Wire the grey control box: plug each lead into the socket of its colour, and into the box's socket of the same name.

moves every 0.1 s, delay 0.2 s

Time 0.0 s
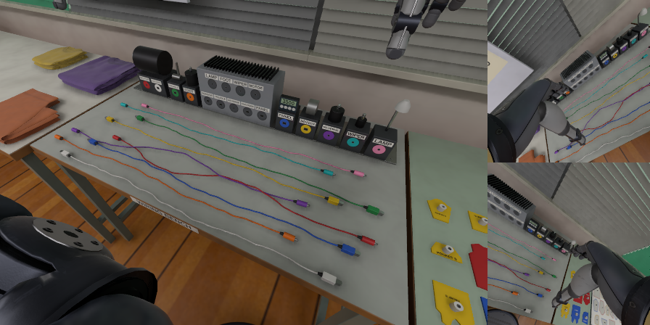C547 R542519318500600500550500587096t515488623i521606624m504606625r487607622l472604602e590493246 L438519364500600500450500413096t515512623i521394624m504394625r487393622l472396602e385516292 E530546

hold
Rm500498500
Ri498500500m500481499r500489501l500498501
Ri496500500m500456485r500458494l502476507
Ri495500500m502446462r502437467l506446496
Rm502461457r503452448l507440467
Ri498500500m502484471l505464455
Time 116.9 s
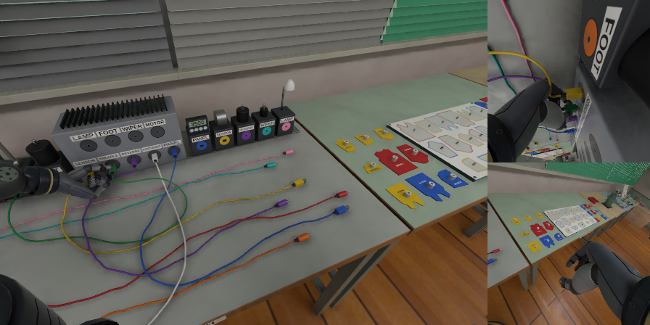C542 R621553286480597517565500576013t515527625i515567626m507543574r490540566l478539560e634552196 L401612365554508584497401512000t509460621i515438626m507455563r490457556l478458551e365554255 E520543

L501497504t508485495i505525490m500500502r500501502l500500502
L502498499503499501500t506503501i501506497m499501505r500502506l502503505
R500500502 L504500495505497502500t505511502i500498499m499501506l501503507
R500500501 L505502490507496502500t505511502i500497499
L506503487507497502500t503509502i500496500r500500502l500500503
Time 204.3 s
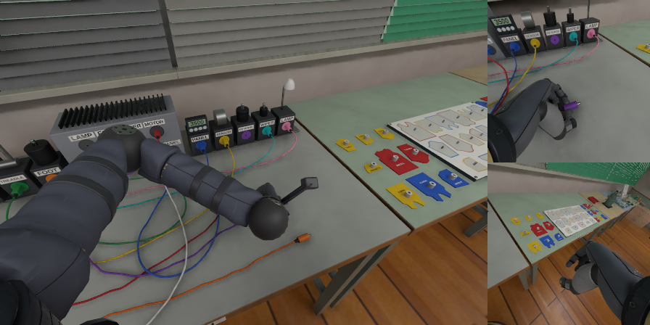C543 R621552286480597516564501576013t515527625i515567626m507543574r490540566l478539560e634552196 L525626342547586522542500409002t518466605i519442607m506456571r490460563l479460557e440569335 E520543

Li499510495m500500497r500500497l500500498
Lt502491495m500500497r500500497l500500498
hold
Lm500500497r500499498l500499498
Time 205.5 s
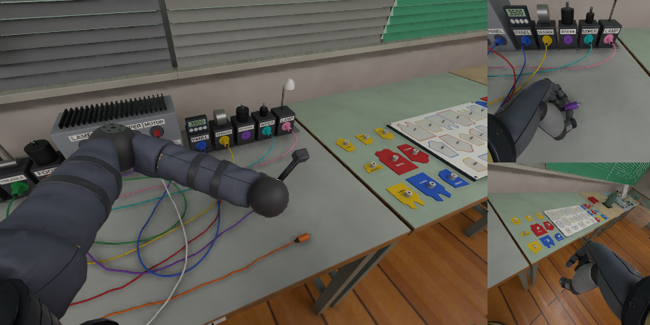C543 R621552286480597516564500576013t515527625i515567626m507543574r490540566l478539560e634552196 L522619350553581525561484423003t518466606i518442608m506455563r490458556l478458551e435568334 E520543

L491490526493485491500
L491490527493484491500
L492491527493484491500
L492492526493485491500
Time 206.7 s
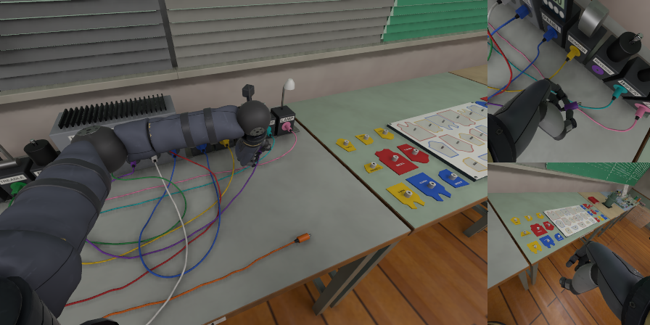C543 R621552286480597516564500576013t515527625i515567626m507543574r490540566l478539560e634552196 L513609381561568541578439485003t518466606i518442608m506455563r490457556l478458551e430569333 E520543

L497500512494485491500
L498501510493485491500
L499503508493485491500
L499505507493485491500
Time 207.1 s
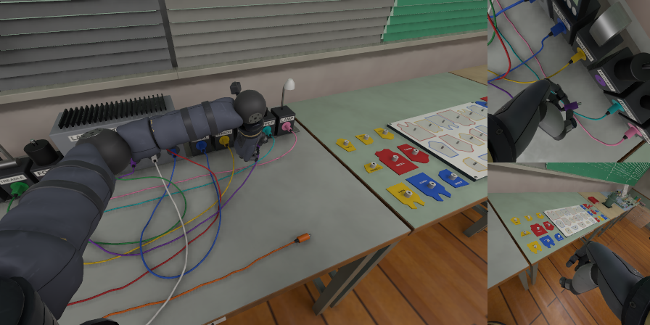C543 R621552286480597516564500576013t515527625i515567626m507543574r490540566l478539560e634552196 L512609386560565548570429509003t518466606i518442608m506455563r490457556l478458551e431570333 E520543

L499506507493485491500
L498507507493484491500
L497509507494486492500
L497511508495489493500
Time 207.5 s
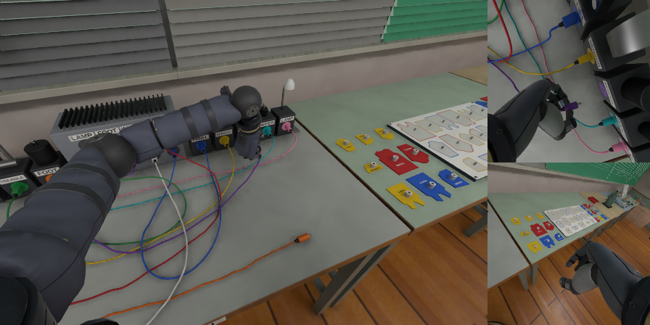C543 R621552286480597516564500576013t515527625i515567626m507543574r490540566l478539560e634552196 L511612390556562555553422534003t518466606i518442608m506455563r490457556l478458551e433573333 E520543

L497509508497493495500
L498504506499497498500
L498500504
L499499502
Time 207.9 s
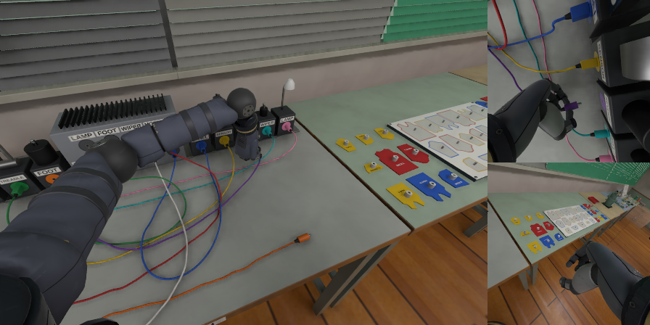C543 R621552286480597516564500576013t515527625i515567626m507543574r490540566l478539560e634552196 L510615393554561558543421543003t518466606i518442608m506455563r490457556l478458551e433575332 E520543

hold
hold
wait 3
L499500502504502502500
L498500505508504503500t501492497i502509496
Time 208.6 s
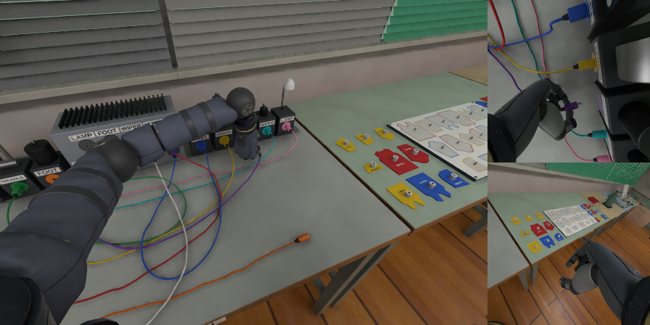C543 R621552286480597516564500576013t515527625i515567626m507543574r490540566l478539560e634552196 L510615394554561558543421543003t518466606i518442608m506455563r490457556l478458551e433575333 E520543

L496500508510505504500t500493497i501508496
L494501511510505504500t500494497i501508496
L494500512507504503500i501507497
L495500512503502501500t501494497
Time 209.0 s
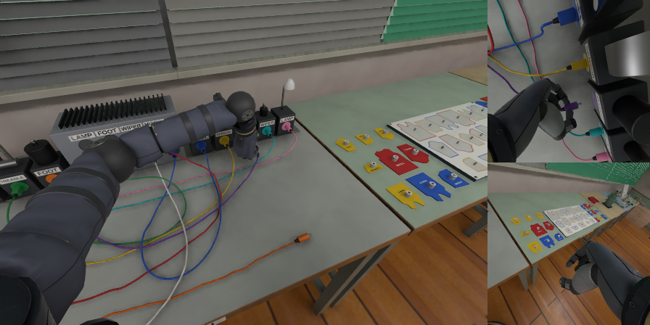C543 R621552286480597516564500576013t515527625i515567626m507543574r490540566l478539560e634552196 L509615397554557562549419531003t517466606i518442608m506455563r490457556l478458551e432575332 E520543

L496500510
L497500507
L498500505t500495498
L499500504
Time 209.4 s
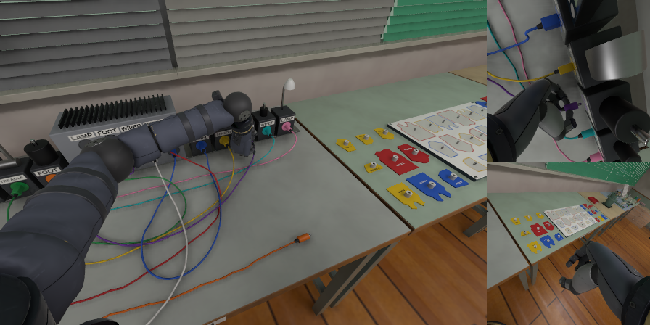C543 R621552286480597516564500576013t515527625i515567626m507543574r490540566l478539560e634552196 L507615402555555563551418526003t518466606i518442609m506455563r490457556l478458551e431575332 E520543

L499500504
L498499504i501507497
L498499504t502494497i502508496
Lt502493497i502509496
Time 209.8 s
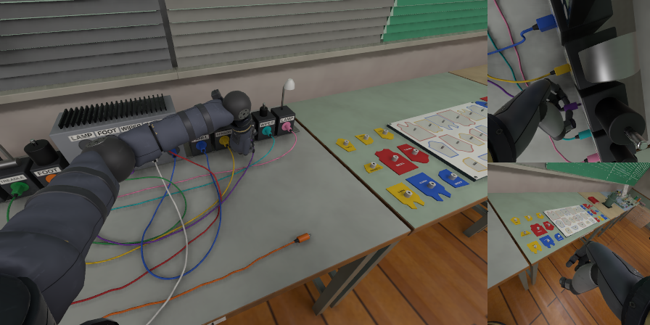C542 R621552286480597516564500576013t515527625i515567626m507543574r490540566l478539560e634552196 L506615403555555563551418526003t516466606i518442609m506455563r490457556l478458551e432575333 E520543

Lt502492496i502510495
Lt502491496i502511494
Lt502490495
Lt502489495i501512493
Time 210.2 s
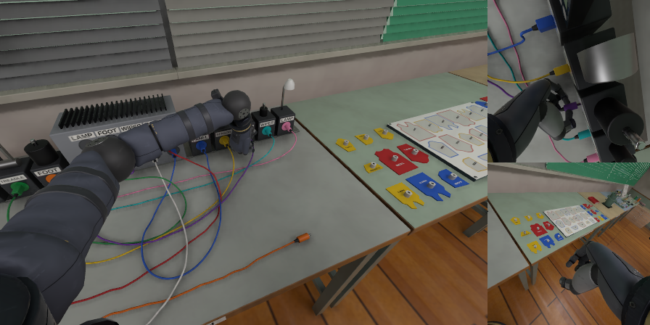C543 R621552286480597516564500576013t515527625i515567626m507543574r490540566l478539560e634552196 L506615404555555563551418526003t517466606i519442608m506455563r490457556l478458551e432575333 E520543

hold
Li502512494
Lt502487494i503514492
L498500504500499500500t504479488i505521486m500500501r500500501
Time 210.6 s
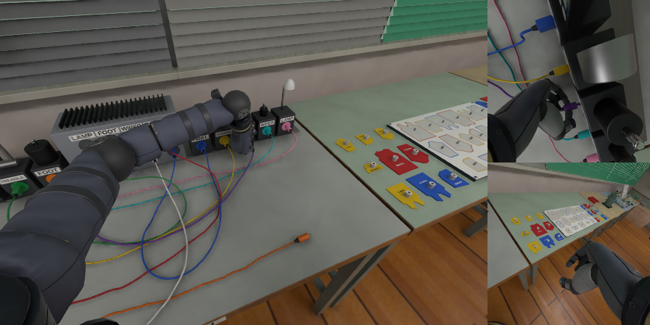C543 R621552286480597516564500576013t515527625i515567626m507543574r490540566l478539560e634552196 L506615404555555563551418526002t517466606i518442608m506455563r490457556l478458551e432575333 E520543

L497499507t505474483i506525481
L496499509499499499500
L495499509498499499500i506525481m500500499
L494498510r500500499
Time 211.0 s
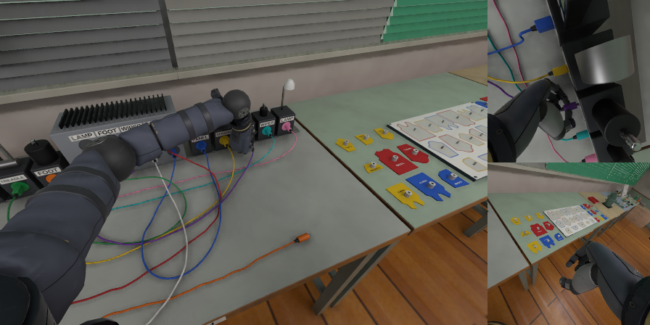C542 R621552286480597516564500576013t515527625i515567626m507543574r490540566l478539560e634552196 L506615405555555563551418527001t516465605i518442608m506455564r490457556l478458551e432574333 E520543

L494498511499498500500
L495498511499498499500
L493498512499498499500
L493498512
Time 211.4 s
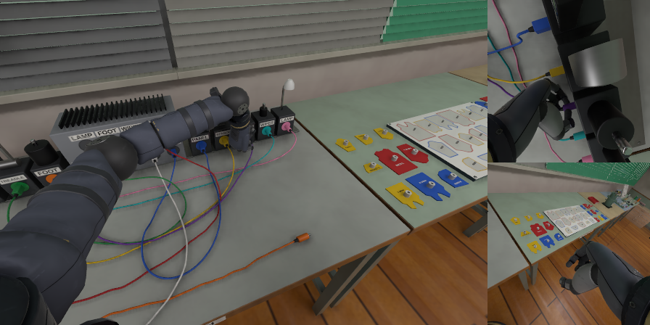C542 R621552286480597516564500576013t515527625i515567626m507543574r490540566l478539560e634552197 L505615406554556562550419530001t515464605i518442608m506455563r490457556l478458551e433574334 E520543

hold
hold
hold
L497499506t504487493i503515492
L499499503t501500500i500501500
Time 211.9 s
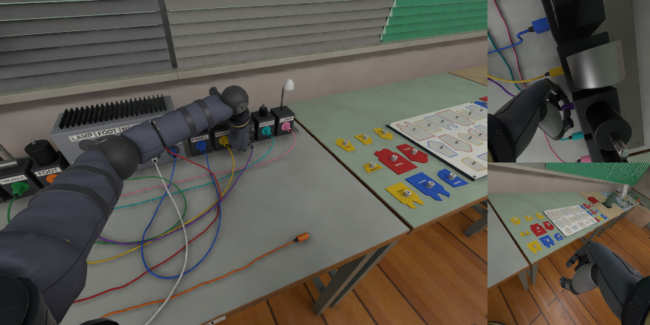C542 R621552287480597517564500576013t515527625i515567626m507543574r490540566l478539560e634552197 L505615407554556562549419531000t513464605i518441608m506455563r490457556l478458551e433574334 E520543

L499499503t500501500i500499500
L499500503t500503501i500498500
L501500502t500504500i500498499
R500500499 Lt500504501i500497499
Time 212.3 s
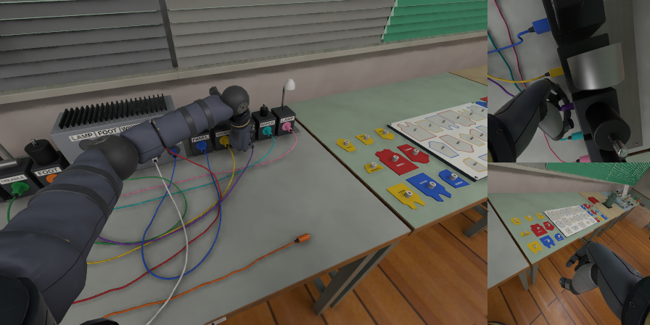C543 R621552286480597516564500576013t515527625i515567626m507543574r490540566l478539560e634552196 L505615407554556563548418531003t513465605i518439609m506455563r490457556l478458551e434574333 E520543

Lt500502499
hold
L499499498t501502500i499497500m500501504r500501504l501502502
L496495494t503503501m500501506l501503503
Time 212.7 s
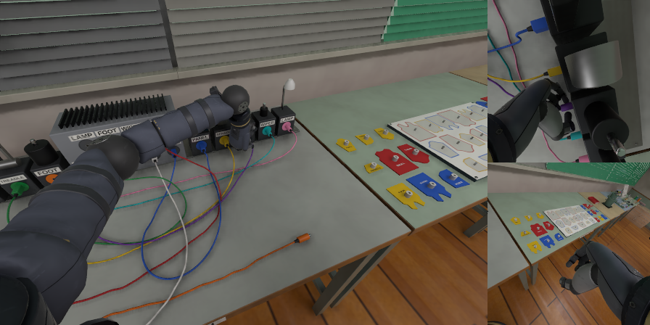C543 R621552286480597516565500576013t515527625i515567626m507543574r490540566l478539560e634552196 L505615407554556563549418531009t513469605i518436608m506455563r490457556l478458551e434574333 E520543

L493490489500501501500t503503501m500500506r500503504l500502505
R500500501 L496486485502504503500i500499500m500500506r500501505l500501504
L504486482503508505500t501501501m500500505r500501505
R500500500 L512488481505512507500m500500504r500500504l501500502
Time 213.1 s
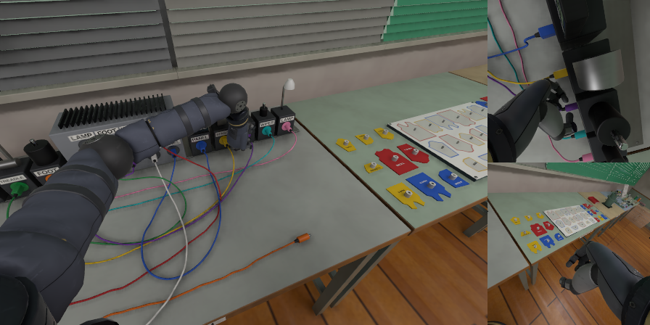C543 R621552286480597516564501576013t515527625i515567626m507543574r490540566l478539560e634552196 L503612404554556562550419530013t516472606i517433608m506456569r490460561l478461555e431573333 E520543

L518490480506515509500t501501500
L522492477506516510500l500500502
L523494474506515510500r500500501
L525496472506515510500
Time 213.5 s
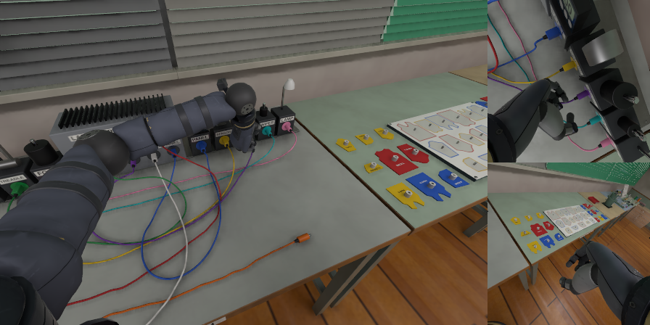C543 R621552286480597516564501576013t515527625i515567626m507543574r490540566l478539560e634552196 L509607395559558556563424513014t517473606i517433608m506456574r490460565l479461558e430571333 E520543

L526497470506515509500
L526499467506515509500
L525500465507515510500
L523501464507516510500
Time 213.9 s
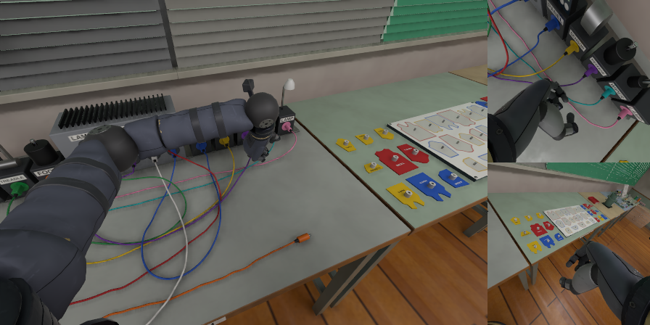C543 R621552286480597516564501576013t515527625i515567626m507543574r490540566l478539560e634552196 L522605380562563547575435488014t517473606i517433608m506456574r490460566l478461559e436569335 E520543

L522502462506516509500
L520503460506515509500
L517504459506515510500
L514505459506515510500
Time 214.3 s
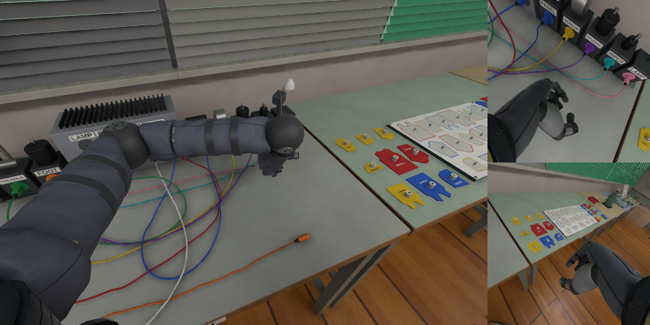C543 R621552286480597516564501576013t515527625i515567626m507543574r490540566l478539560e634552196 L530606365563567540578447467014t517473606i517433608m506456574r490460566l478461559e441568335 E520543

L512505459506515510500
L509505459506515509500e517490501
L506506459506515509500e519481501
L503506461506515510500e520474501
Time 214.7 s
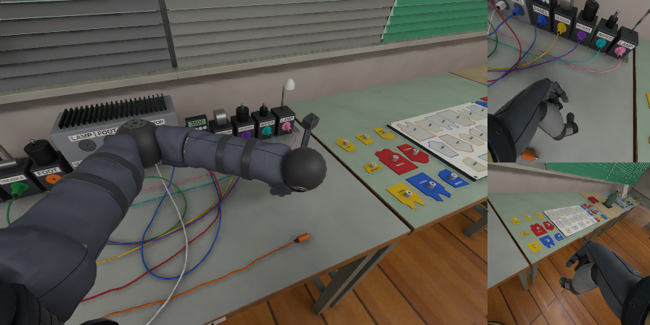C543 R621552286480597516564501576013t515527625i515567626m507543574r490540566l478539560e634552196 L536609345560573532573464442014t517473606i517433608m506456574r490460566l478461559e451565336 E520543

L501507463506516510500e520474500
L499507466506516510500e521474498
L497507469506515510500e522480496
L496507473506515510500e519487496
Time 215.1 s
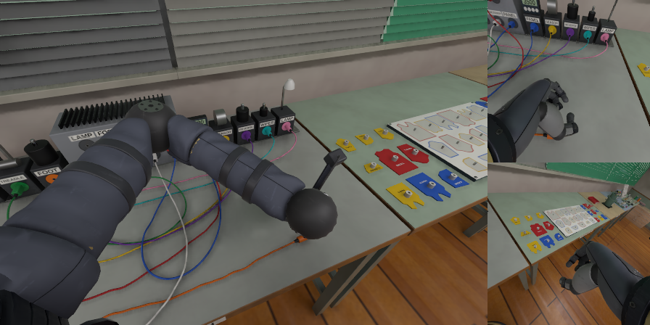C543 R621552286480597516564501576013t515527625i515567626m507543574r490540566l478539560e634552196 L537612328556579525562481423014t517473606i517433608m506456574r490460566l478461559e460554336 E520543

L496508477506515510500
L496507483505514509500
L497508487504513508500
L498507493503508505500
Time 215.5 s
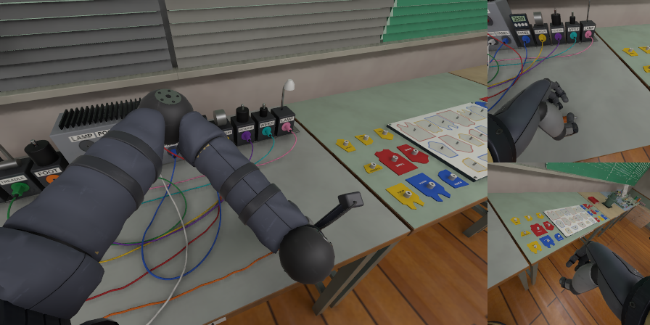C543 R621553286480597516564501576013t515527625i515567626m507543574r490540566l478539560e634552196 L535615319550584522547495412014t517473606i517433608m506456574r490460566l478461559e466551335 E520543

L499505498
L500503500
hold
hold
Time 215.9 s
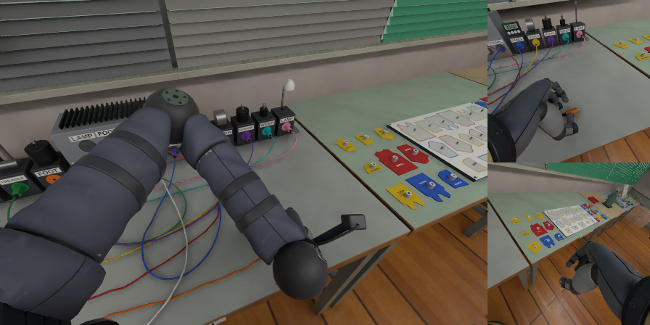C543 R621553286480597516564501576013t515527625i515567626m507543574r490540566l478539560e634552196 L534618316547586520538501408014t517473606i517433608m506456574r490460566l478461559e468550334 E520543

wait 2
L499507501
L499513501
L499515501
L500513500
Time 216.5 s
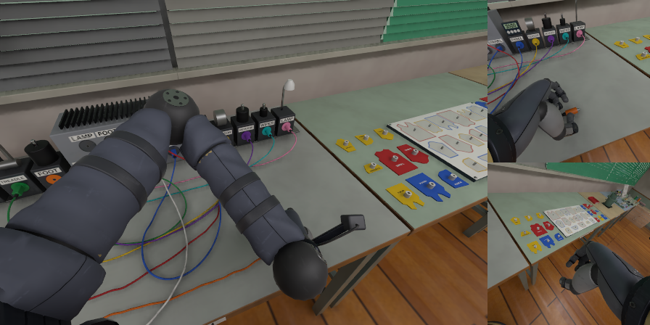C543 R621553286480597516564500576013t515527625i515567626m507543574r490540566l478539560e634552196 L534619317547586520539501408014t517473606i517433608m506456574r490460566l478461559e468551334 E520543

L500510500
L500507500
hold
hold
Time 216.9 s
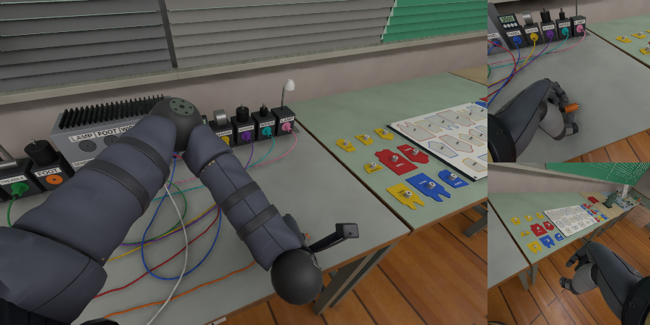C543 R621553286480597516564500576013t515527625i515567626m507543574r490540566l478539560e634552196 L534625317547586520539501408014t517473606i517433608m506456574r490460566l478461559e469555334 E520543

Lt500496500i500504500
Lt500495500i500505500
Li500505500
Li501505500
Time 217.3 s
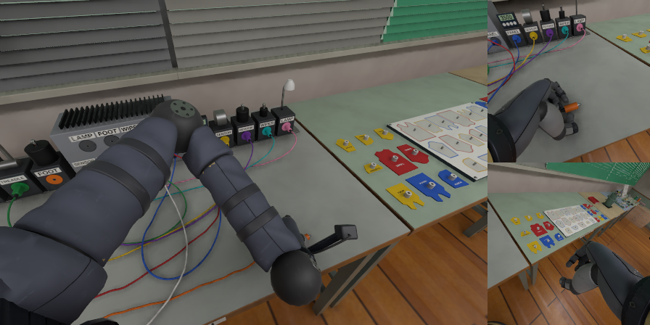C543 R621553286480597516564500576013t515527625i515567626m507543574r490540566l478539560e634552196 L534626317547586520539500408011t517472606i517435608m506456574r490460566l478461559e469555334 E520543

Lt500498500i501505500
Lt500498500i500505500
Lt500501500i500501499
Lt501493496i502508495m500500499r500500498l501499499
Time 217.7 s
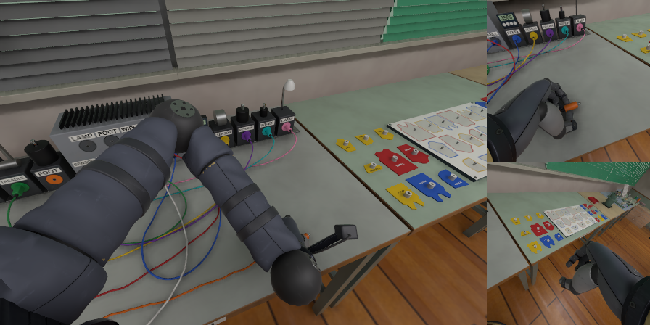C543 R621553286480597516564500576013t515527625i515567626m507543574r490540566l478539560e634552196 L534626317547586520539500408005t517468606i518440608m507456574r490460566l478461559e469555334 E520543

L500501500t502484492i503515490m500500497r500500497l501499498
Lt503478487i504520486l501500497
Lt503479488m500500497r500500497l500500497
Lt503479488i503520487m500500497r500500497
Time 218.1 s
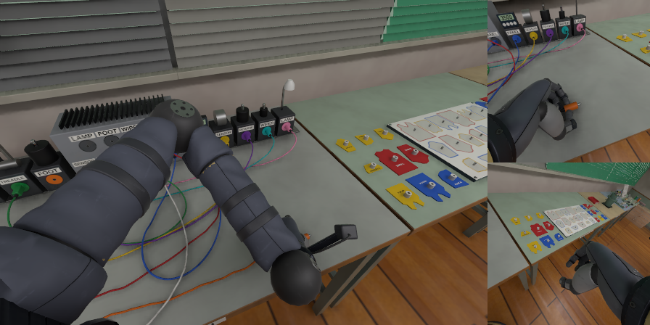C543 R621553286480597516564500576013t515527625i515567626m507543574r490540566l478539560e634552196 L534626317547586520539500408003t517467605i520443607m507456573r490460564l479460558e469555334 E520543

Lm500500497r500500497l500500498
Li504521486m500500497r500500497l501499498
hold
L499499500m500500497r500499497l500499498
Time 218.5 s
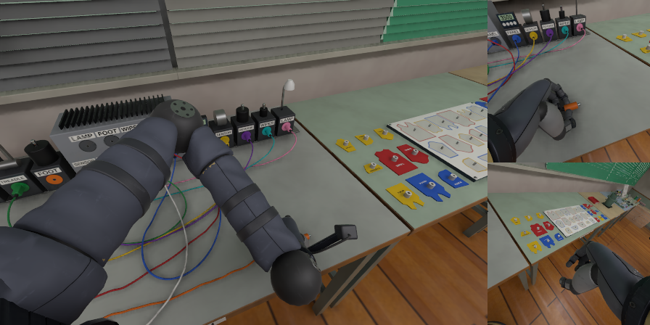C543 R621553286480597516564500576013t515527625i515567626m507543574r490540566l478539560e634552196 L534626317547586520539501408002t517465606i519442608m507456568r491460560l479460554e469555334 E520543

L498494502500499499500
L497488505499498498500m500500497l500499498
L493483512497493495500m500499498r499499499l500499499
L488481518496488492500
